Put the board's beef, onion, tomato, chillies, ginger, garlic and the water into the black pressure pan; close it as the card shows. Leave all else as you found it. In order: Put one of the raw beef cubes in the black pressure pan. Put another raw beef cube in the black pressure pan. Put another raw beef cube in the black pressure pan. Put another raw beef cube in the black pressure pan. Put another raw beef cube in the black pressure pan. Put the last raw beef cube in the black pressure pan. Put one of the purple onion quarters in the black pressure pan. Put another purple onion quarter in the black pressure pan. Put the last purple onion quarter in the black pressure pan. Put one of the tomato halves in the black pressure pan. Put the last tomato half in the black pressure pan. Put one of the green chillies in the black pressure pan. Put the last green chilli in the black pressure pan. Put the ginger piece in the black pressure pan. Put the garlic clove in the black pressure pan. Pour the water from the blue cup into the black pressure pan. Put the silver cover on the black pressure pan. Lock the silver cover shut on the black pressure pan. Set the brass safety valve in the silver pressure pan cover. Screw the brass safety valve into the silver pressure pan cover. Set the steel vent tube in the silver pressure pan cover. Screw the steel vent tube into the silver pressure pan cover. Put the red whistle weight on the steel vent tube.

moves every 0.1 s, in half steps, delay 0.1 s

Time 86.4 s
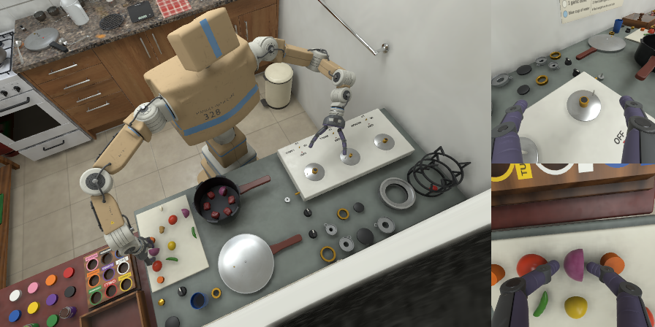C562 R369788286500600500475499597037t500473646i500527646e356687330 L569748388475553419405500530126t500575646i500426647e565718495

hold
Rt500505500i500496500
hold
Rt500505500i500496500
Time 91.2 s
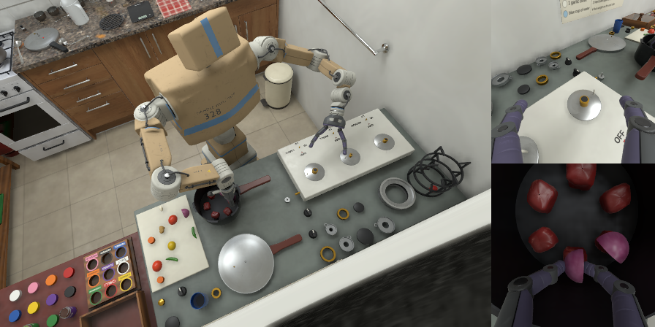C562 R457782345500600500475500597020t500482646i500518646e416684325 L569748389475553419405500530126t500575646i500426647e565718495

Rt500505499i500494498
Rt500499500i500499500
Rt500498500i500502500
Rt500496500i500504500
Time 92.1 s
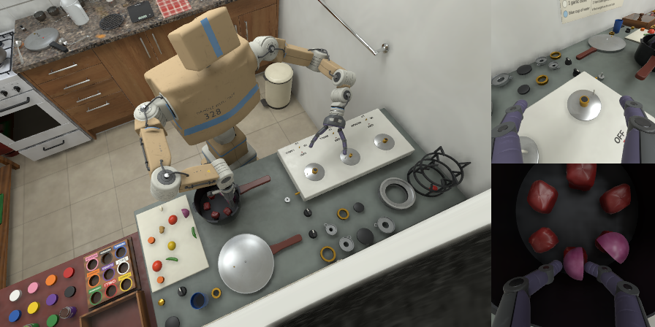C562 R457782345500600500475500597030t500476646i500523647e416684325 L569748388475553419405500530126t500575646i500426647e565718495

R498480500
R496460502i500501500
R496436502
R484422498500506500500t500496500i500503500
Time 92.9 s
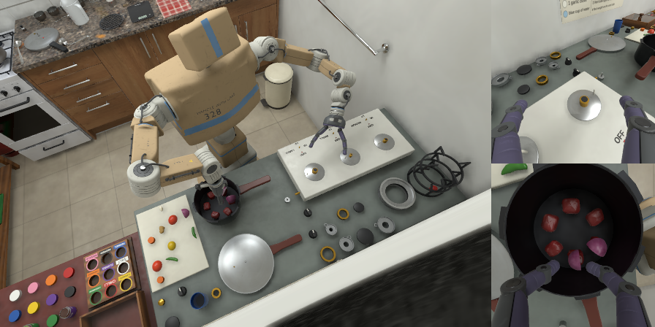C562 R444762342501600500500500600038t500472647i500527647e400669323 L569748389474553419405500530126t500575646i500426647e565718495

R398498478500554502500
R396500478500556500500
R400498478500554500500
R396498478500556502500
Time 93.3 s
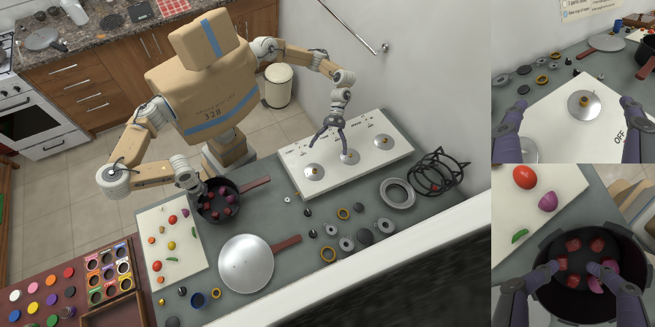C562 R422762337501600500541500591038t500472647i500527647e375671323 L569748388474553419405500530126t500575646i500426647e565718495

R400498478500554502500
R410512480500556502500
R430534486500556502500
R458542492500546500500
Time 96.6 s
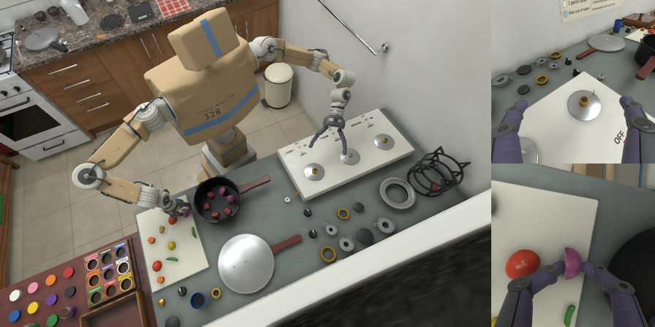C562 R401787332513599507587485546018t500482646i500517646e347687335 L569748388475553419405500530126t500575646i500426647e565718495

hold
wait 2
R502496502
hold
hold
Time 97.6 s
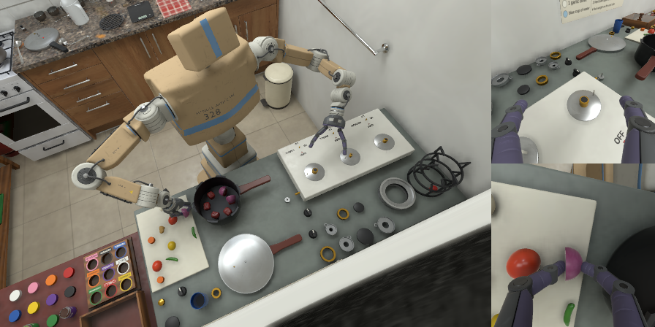C562 R401784332513599507587485547018t500483646i500517646e346686336 L569748388475553419405500530126t500575646i500426647e565718495

R502422502
R510406502500498500500
R522406502500498502500
R554430502498496506500
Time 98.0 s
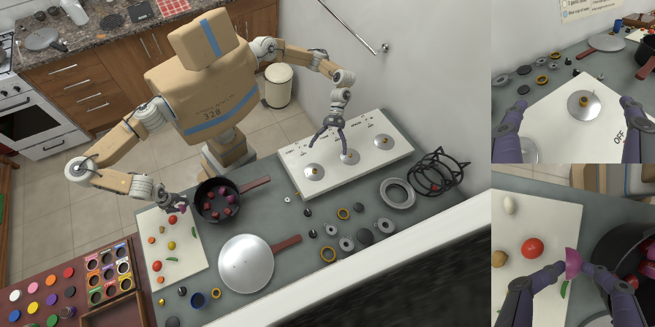C562 R404765332514599506587485547018t500483646i500517646e344682338 L569748388475553419405500530126t500575646i500426647e565718495

R586464502498492508500
R604484502496490508500
R608494502496492508500e636466446
R608498504496492506500e640460464
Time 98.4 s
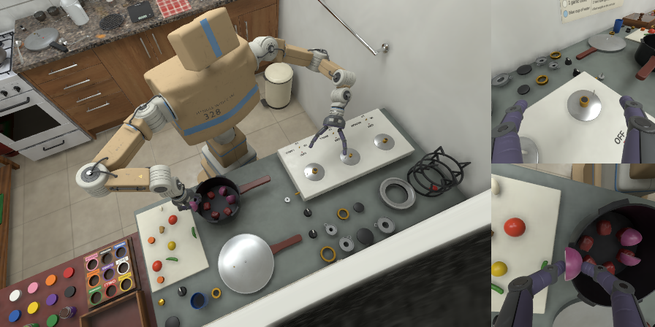C562 R424761332507600504585492553018t500483646i500517646e370675324 L569748388475553419405500530126t500575646i500426647e565718494

R604498502494490506500e638470480
R602500502494490506500e632484492
R600512502496492506500e626498502
R574544502496494504500
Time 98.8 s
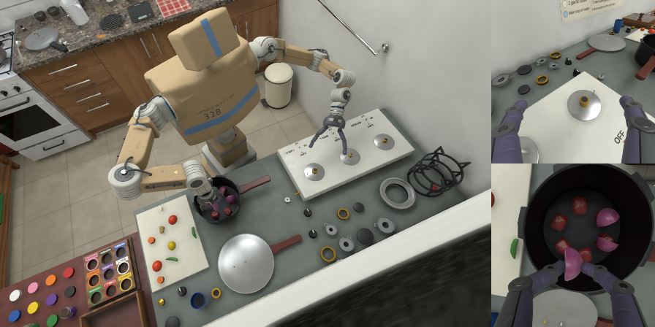C562 R447762332501600501581499558018t500483646i500517646e399670322 L569748388475553419405500530126t500575646i500426647e565718495

R542574502
R516576500498498498500
R500564500
R494546500
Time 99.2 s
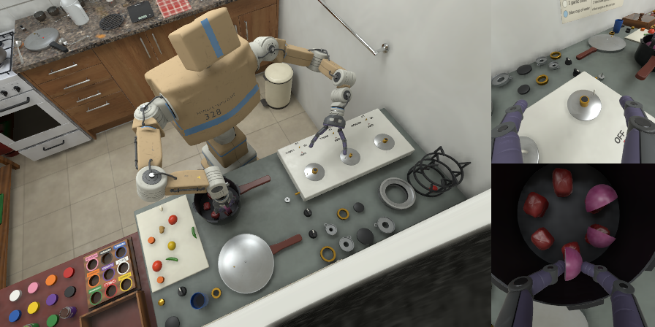C562 R453778332500600500580500560018t500483646i500517646e408680323 L569748388475553419405500530126t500575646i500426647e565718495

R494528502
R496512502
hold
hold
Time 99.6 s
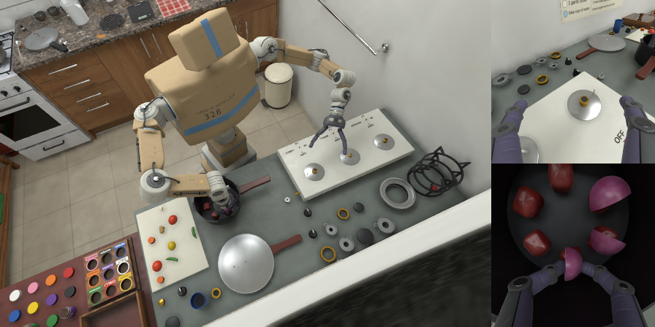C562 R453782332500600500580500560018t500483646i500517646e408683322 L569748389475553419405500530126t500575646i500426647e565718495

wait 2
R496500500
R496500498
hold
R496498500
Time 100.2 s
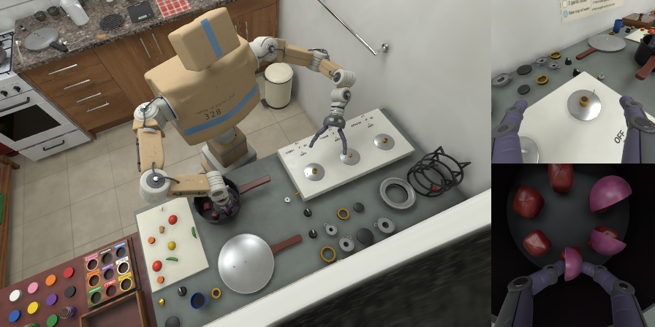C562 R453782332500600500580500560018t500483646i500517646e408683322 L569748389475553419405500530126t500575646i500426647e565718495

hold
hold
Rt500504498i500494498
Rt500501500i500499500
Rt500498500i500502500
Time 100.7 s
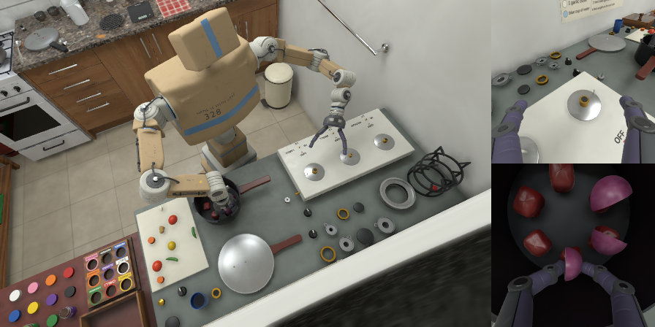C562 R453782332500600500580500560019t500482646i500518646e408683322 L569748388475553419405500530126t500575646i500426647e565718495

Rt500496500i500504500
Rt500496500i500504500
Rt500497500
Rt500498500
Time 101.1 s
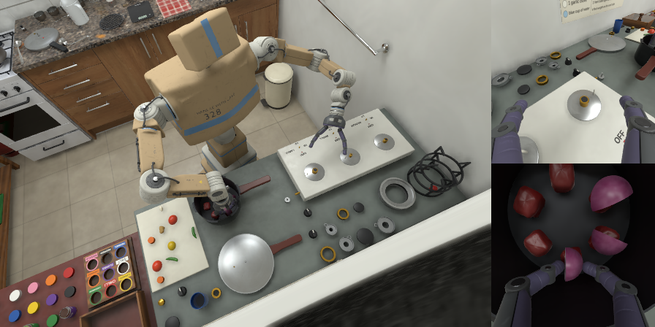C562 R453782332500600500580500560028t500478646i500522646e408683322 L569748388475553419405500530126t500575646i500426647e565718495

Rt500498500
R498490500i500501500
R498478500
R498454502
R496426502
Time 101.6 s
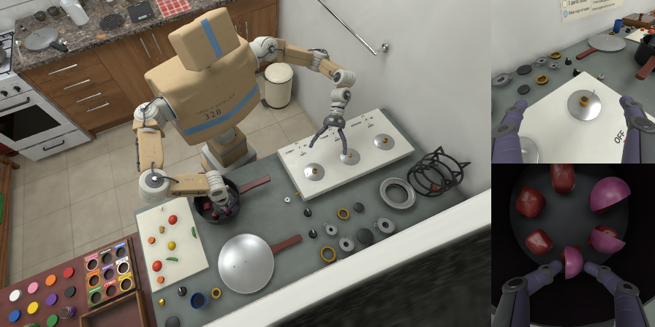C562 R453779332500600500580500560031t500476646i500523646e407680322 L569748388475553419405500530126t500575646i500426647e565718495

R476420500500506500500t500488500i500512500
R444432496502518500500t500487500i500514500e442454498
R414454494502530500500t500489500i500512500e422460500
R396480492502536502500
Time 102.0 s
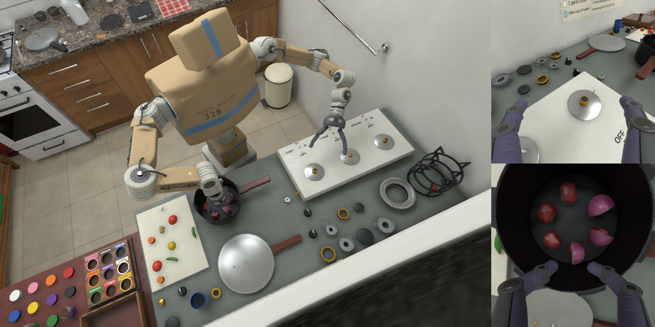C562 R445764331501600500585499552051t500465646i500533647e394670322 L569748389474553419405500530126t500575646i500426647e565718495

R386496492502538502500
R386500492500540502500
R388498492500540500500
R390498492500538500500
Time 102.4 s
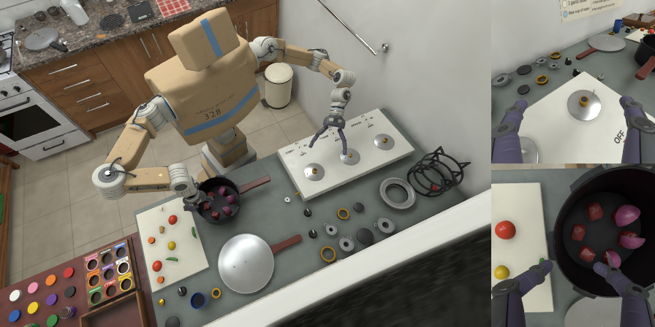C562 R421762329501600500597499526057t500463646i500537647e369673325 L569748388474553419405500530126t500575646i500426647e565718495

R390506492500538502500
R394518494500536502500
R404530490500536502500
R422540484500532502500
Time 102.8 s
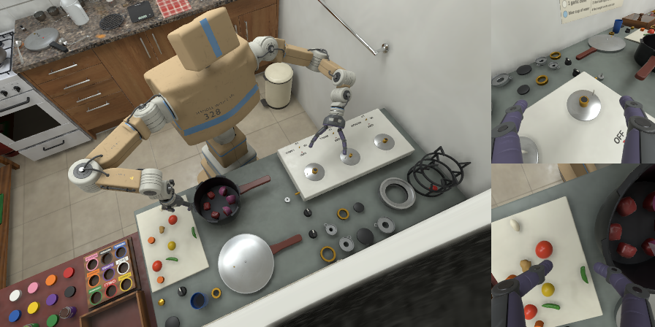C562 R398765327501600500600499498057t500463646i500537647e347681336 L569748388475553419405500530126t500575646i500426647e565718495

R438536484500528502500
R454518488500520502500
R472504494498512500500
R490498498498506500500
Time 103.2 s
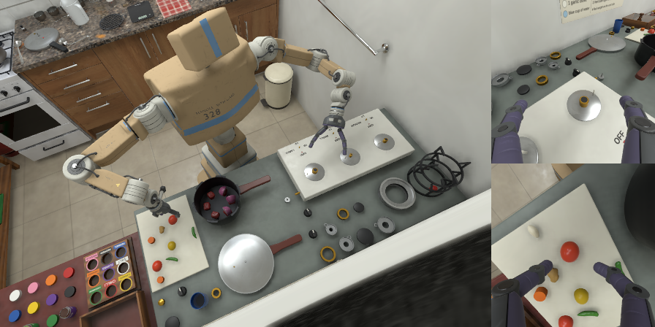C562 R386772324500600501598500479057t500463646i500537647e340685342 L569748388475553419405500530126t500575646i500426647e565718495

hold
hold
hold
hold
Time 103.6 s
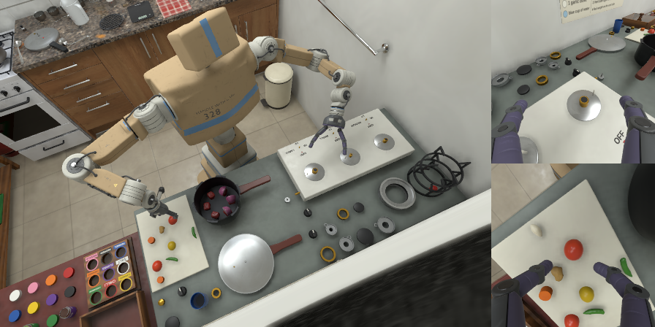C562 R386772324500600500598500478057t500463646i500537647e340685342 L569748388475553419405500530126t500575646i500426647e565718495

hold
R500496502
hold
hold
R500498502
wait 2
R500506502
R500518502
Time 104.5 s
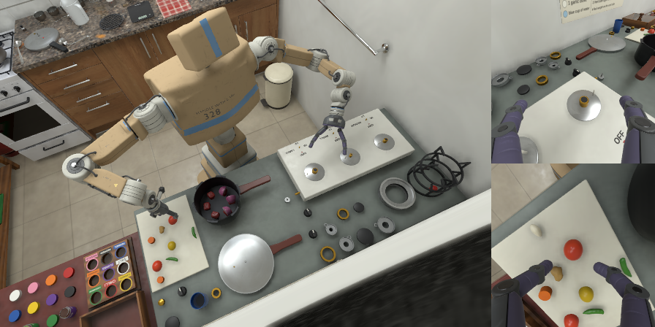C562 R386772324500600500598500478057t500463646i500537647e340685342 L569748388475553419405500530126t500575646i500426647e565718495

R500536502
R498548502500502500500
R498550502
R498544502
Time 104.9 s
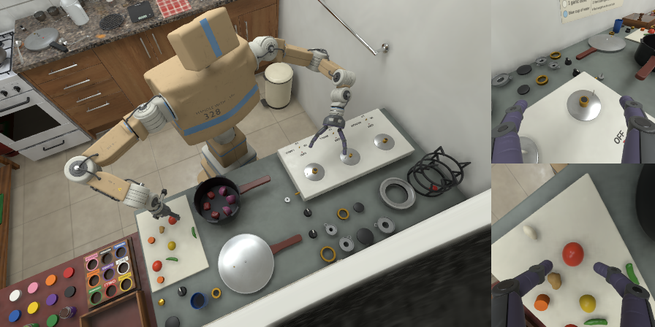C562 R386781324500600500597500477057t500463646i500537647e342686339 L569748388475553419405500530126t500575646i500426647e565718495

R500532502
R500520504
R500510502
hold
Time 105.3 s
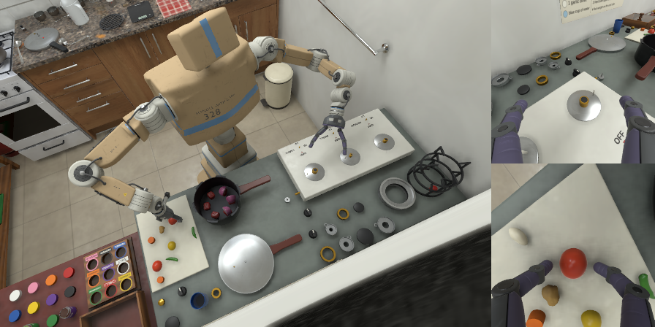C562 R386788324500600500597500477057t500463646i500537646e344687338 L569748388475553419405500530126t500575646i500426647e565718495

R498498502
Rt500505500i500495500
Ri500495500
Rt500505500
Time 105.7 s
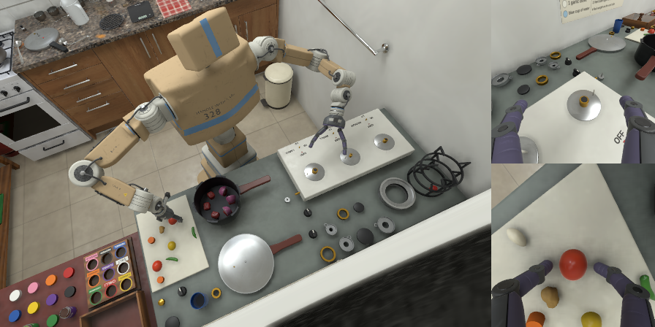C562 R386788324500600500597500477054t500465646i500536646e344687338 L569748388475553419405500530126t500575646i500426647e565718495

Rt500505500i500495500
Rt500505500i500495500
Rt500505500
Rt500505500i500495500
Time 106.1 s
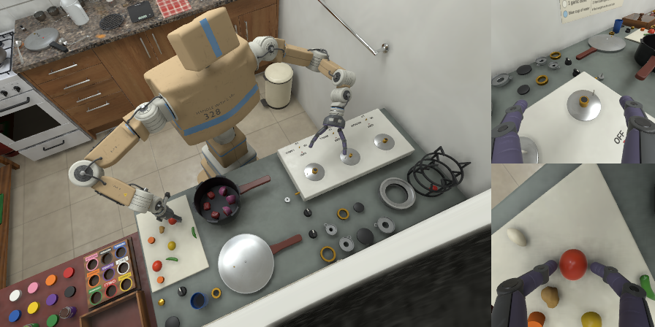C562 R386788324500600500597500477043t500471646i500531646e344687338 L569748388475553419405500530126t500575646i500426647e565718495

Rt500505500i500495500
Rt500505500
Rt500505500i500495500
Rt500503499i500496499
Rt500505498i500491498
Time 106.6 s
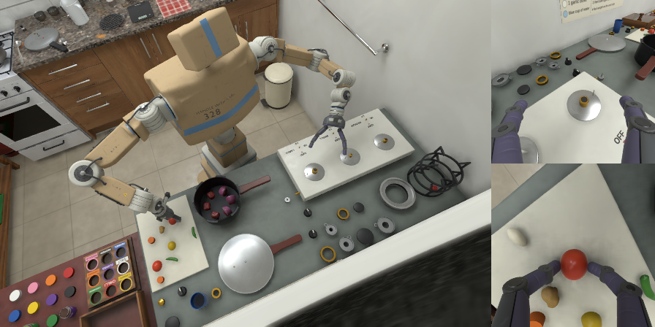C562 R386788324500600500597500477034t500476646i500527646e344687338 L569748388475553419405500530126t500575646i500426647e565718495

Rt500508497i500486496
hold
Rt500509497
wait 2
R500486502
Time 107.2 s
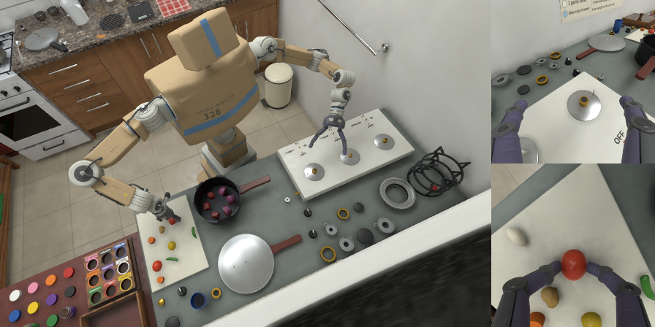C562 R386788324500600500597500477031t500477645i500525646e344687338 L569748388475553419405500530126t500575646i500426647e565718495

R500470502
R502446502
R510430504
R536428514
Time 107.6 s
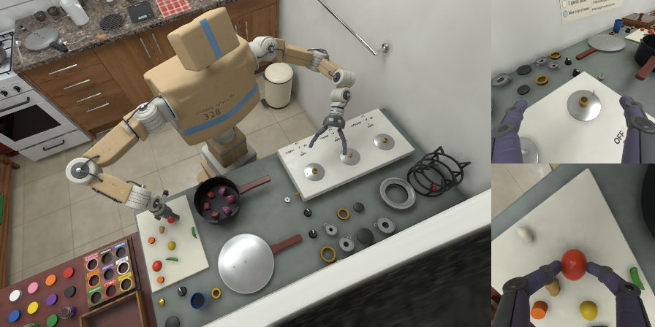C562 R387778324501600500597499477031t500477645i500525646e342685340 L569748388475553419405500530126t500575646i500426647e565718495

R560436522500502502500
R572436522500504502500
R576436518
R584452512502504500500e582450454
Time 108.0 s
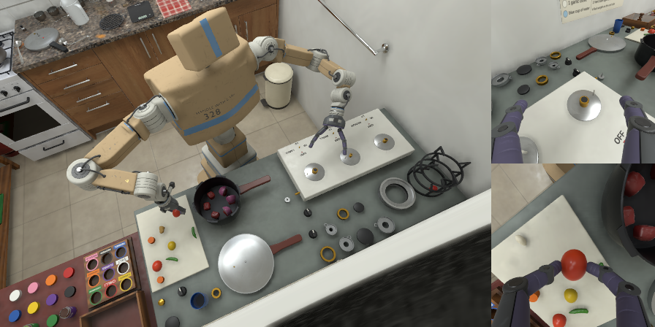C562 R402764328500600499597500475031t500477645i500525646e352679332 L569748388475553419405500530126t500575646i500426647e565718494

R592474506e600448456
R600488500500504500500
R600498498
R600506498500502498500
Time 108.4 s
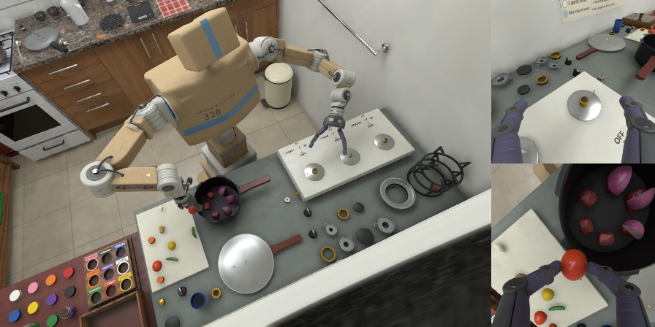C562 R423761328499600500596501473031t500477645i500525646e375671324 L569748388475553419405500530126t500575646i500426647e565718495

R590518500500502498500
R560548500500502498500
R532574500
R510574500
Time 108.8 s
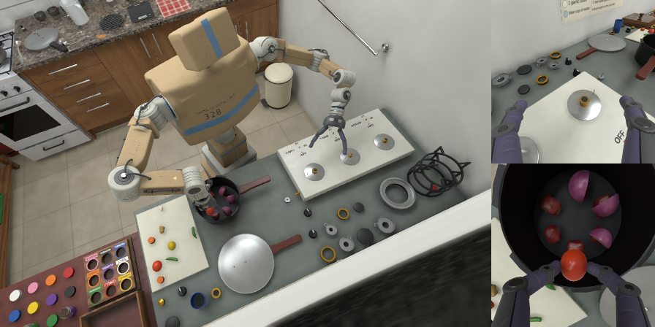C562 R438771328499600500596501471031t500477645i500525646e391677321 L569748388475553419405500530126t500575646i500426647e565718495

R498558500
R494542500
R496528500
R498510500
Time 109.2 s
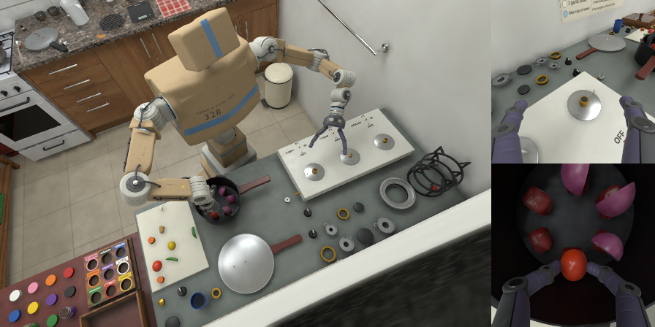C562 R438781328499600500596500471031t500477645i500525646e393683320 L569748388475553419405500530126t500575646i500426647e565718495

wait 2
R498498502
Rt500506499i500490498
Rt500502499i500497499
Rt500499500i500501500
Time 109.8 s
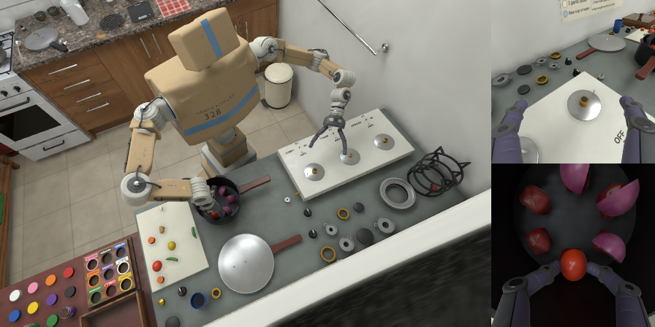C562 R438782328500600500596500472031t500477646i500525646e393684320 L569748388475553419405500530126t500575646i500426647e565718495

Rt500497500i500503500
Rt500496500i500504500
hold
Rt500496500
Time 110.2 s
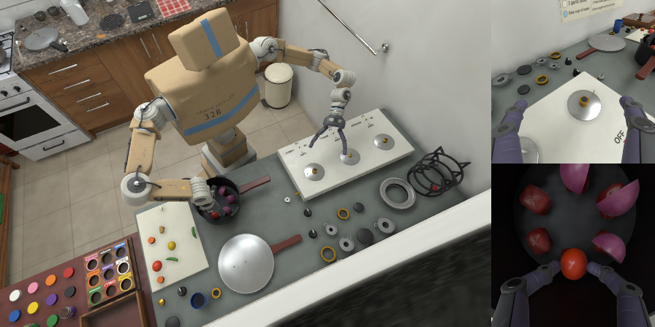C562 R438782328500600500596500472038t500474646i500528646e393684320 L569748388475553419405500530126t500575646i500426647e565718495

Rt500497500
R498496500
R498486500
R498472502t500499500
R496448502
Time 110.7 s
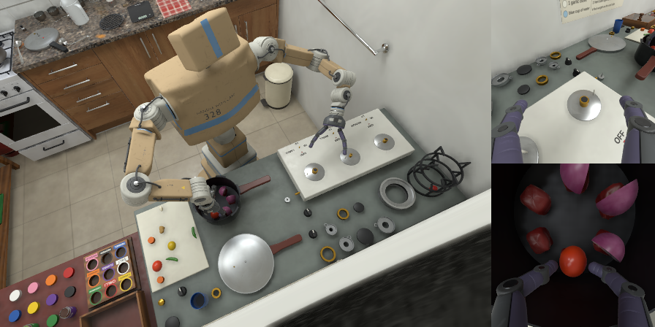C562 R438780328500600500596500472043t500470646i500530646e392682320 L569748388475553419405500530126t500575646i500426647e565718495

R494428498t500494500i500506500
R476422486500498500500t500493500i500507500
R456432472500494500500e452450510
R434458458502490500500e436464512
